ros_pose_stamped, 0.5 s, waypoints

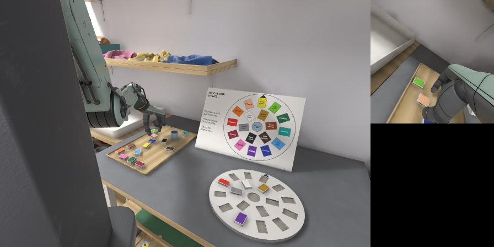R 702 -100 49, -1 0 -100, 66 -75 -1, 26, tips 19 25 149, 20 88 150, 8 53 89, -13 49 79. Base. Camera -204 -163 484, 91 -10 -40, -11 -99 0
pose: {position: {x: 0.7020, y: -0.0997, z: 0.0488}, orientation: {x: -0.935, y: -0.355, z: 0.004, w: 0.001}}
gripper: {position: 0.0264}
thumb: {thumb_x: 0.0194, thumb_y: 0.0246, thumb_z: 0.1490}
index: {index_x: 0.0197, index_y: 0.0878, index_z: 0.1502}
middle: {middle_x: 0.0081, middle_y: 0.0525, middle_z: 0.0890}
ring: {ring_x: -0.0133, ring_y: 0.0486, ring_z: 0.0792}
base: {forward: 0.0000, left: 0.0000, turn_left: 0.000}

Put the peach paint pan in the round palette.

pose: {position: {x: 0.7087, y: -0.0946, z: 0.0436}, orientation: {x: -0.934, y: -0.357, z: -0.002, w: 0.001}}
gripper: {position: 0.0270}
thumb: {thumb_x: 0.0195, thumb_y: 0.0250, thumb_z: 0.1490}
index: {index_x: 0.0196, index_y: 0.0882, index_z: 0.1502}
middle: {middle_x: 0.0081, middle_y: 0.0528, middle_z: 0.0884}
ring: {ring_x: -0.0133, ring_y: 0.0486, ring_z: 0.0789}
